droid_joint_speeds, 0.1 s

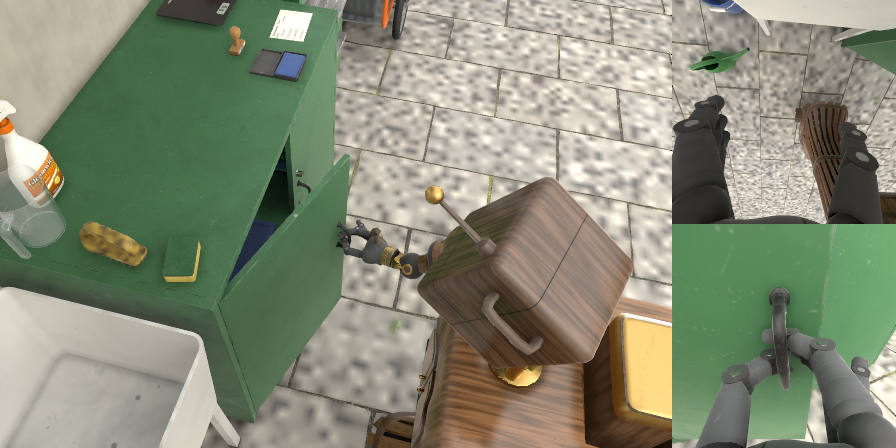R joints -35 37 91 77 30 57, 419 -540 558, 93 -31 -18, -31 -95 0, 0, tips 0 -1 141, 23 -13 137, 0 9 147, -23 89 140. L joints -10 141 121 133 -57 112, 435 369 933, 0 0 -100, 0 -100 0, 126, tips 0 76 145, 23 -74 147, 0 -74 147, -23 -74 147. Torso joints 552. Camera 256 346 1910, 12 -56 -82, -97 -24 2

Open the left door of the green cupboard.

[-0.54, -0.17, 0.38, -0.05, 0.32, -0.11, 1.00, 0.000, 0.000, 0.000, 0.000, 0.000, 0.000, 0.000, 0.000, 0.000, 0.000, 0.000, 0.000, 0.00, 0.01, 0.00, 0.01, 0.00, 0.00, 0.00, 0.000, 0.000, 0.000, 0.000, 0.000, 0.000, 0.000, 0.000, 0.000, 0.000, 0.000, 0.000, 0.000]
